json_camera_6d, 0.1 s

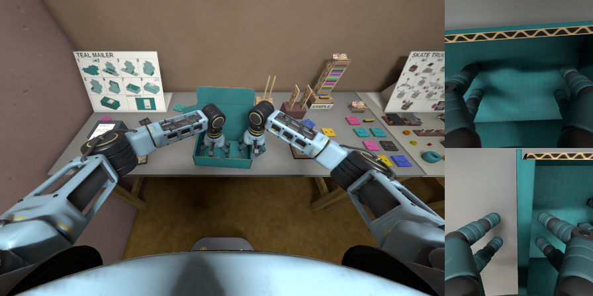R 126 13 674, -1 58 81, -100 -6 3, 45, tips 18 -30 131, 19 31 131, -19 31 131, -19 -30 131. L -31 21 688, 0 58 81, -99 -11 8, 99, tips 19 58 131, 19 -57 131, -19 -57 131, -19 58 131. Base. Head 0 54. Camera 1407, 0 -58 -81
{"right": {"position": [0.126, 0.013, 0.674], "rotation": [-0.067, 0.812, -0.580, -0.998, -0.062, 0.028], "gripper": 0.045, "thumb": [0.018, -0.030, 0.131], "index": [0.019, 0.031, 0.131], "middle": [-0.019, 0.031, 0.131], "ring": [-0.019, -0.030, 0.131]}, "left": {"position": [-0.031, 0.021, 0.688], "rotation": [-0.142, 0.806, -0.575, -0.990, -0.114, 0.084], "gripper": 0.099, "thumb": [0.019, 0.058, 0.131], "index": [0.019, -0.057, 0.131], "middle": [-0.019, -0.057, 0.131], "ring": [-0.019, 0.058, 0.131]}, "base": [0.000, 0.000, 0.000], "head": [-0.001, 0.949]}

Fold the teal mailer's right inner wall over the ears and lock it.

{"right": {"position": [0.124, -0.009, 0.645], "rotation": [-0.067, 0.809, -0.584, -0.996, -0.093, -0.015], "gripper": 0.045, "thumb": [0.018, -0.030, 0.131], "index": [0.019, 0.031, 0.131], "middle": [-0.019, 0.030, 0.131], "ring": [-0.019, -0.031, 0.131]}, "left": {"position": [-0.032, 0.025, 0.694], "rotation": [-0.140, 0.805, -0.576, -0.990, -0.113, 0.084], "gripper": 0.096, "thumb": [0.019, 0.056, 0.132], "index": [0.019, -0.057, 0.132], "middle": [-0.019, -0.054, 0.132], "ring": [-0.019, 0.057, 0.132]}, "base": [0.000, 0.000, 0.000], "head": [-0.002, 0.949]}
